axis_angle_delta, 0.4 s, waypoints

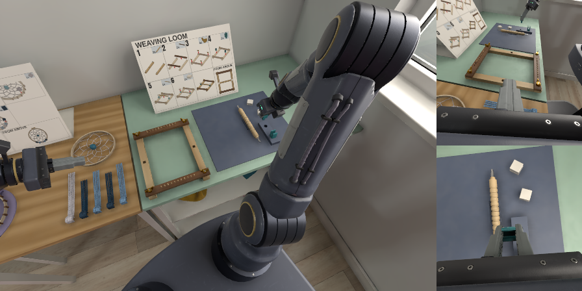R 377 -506 109, 40 -10 -91, -24 -97 0, 19. L 505 121 181, -8 -91 -41, -100 9 0, 0. Base. Head -35 56. Camera 30 -41 702, 46 -32 -83, -57 -82 0

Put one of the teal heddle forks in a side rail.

right position: 3.9 14.0 0.8; rotation: -0.24 0.26 0.93 0.6; gripper: 0.0
left position: 0.0 0.0 0.0
base: 0.0 0.0 0.0
head: 0.1 0.0
